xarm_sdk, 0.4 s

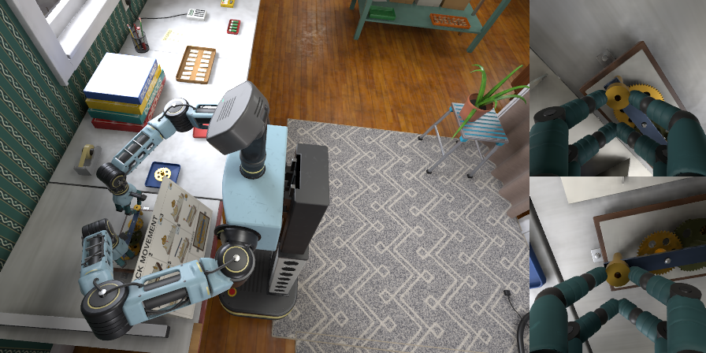R 543 -38 92, 0 0 -100, 17 99 0, 18, tips 19 -17 130, 19 17 131, -19 6 127, -19 -4 126. L 510 153 92, 0 0 -100, 80 -60 0, 18, tips 19 17 131, 19 -17 131, -19 -6 127, -19 4 126. Base. Camera 59 430 1166, -1 -53 -85, -99 -9 7
right.set_servo_cartesian([543.2, -38.3, 91.9, 179.8, 0.0, 170.5])
right.set_gripper_position(134)
right.move_thumb(18.7, -16.8, 130.1)
right.move_index(18.6, 17.1, 130.7)
right.move_middle(-18.6, 5.7, 126.7)
right.move_ring(-18.6, -4.3, 126.5)
left.set_servo_cartesian([510.2, 153.2, 92.5, -179.8, 0.1, 53.3])
left.set_gripper_position(137)
left.move_thumb(18.6, 17.1, 130.7)
left.move_index(18.6, -17.1, 130.6)
left.move_middle(-18.6, -6.0, 126.5)
left.move_ring(-18.6, 4.0, 126.3)
base.move(0.0, 0.0, 0.0)

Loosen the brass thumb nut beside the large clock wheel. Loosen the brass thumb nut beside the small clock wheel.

right.set_servo_cartesian([542.3, -30.2, 93.2, 179.8, 0.2, 194.9])
right.set_gripper_position(20)
right.move_thumb(18.8, 7.4, 118.9)
right.move_index(18.6, -18.9, 109.7)
right.move_middle(-18.6, -16.3, 112.7)
right.move_ring(-18.6, 17.8, 112.3)
left.set_servo_cartesian([518.0, 150.4, 92.3, -179.9, 0.2, 78.1])
left.set_gripper_position(23)
left.move_thumb(18.4, -6.2, 119.5)
left.move_index(18.6, 15.9, 112.6)
left.move_middle(-18.6, 14.1, 114.4)
left.move_ring(-18.6, -15.0, 114.2)
base.move(0.2, 0.0, 0.0)
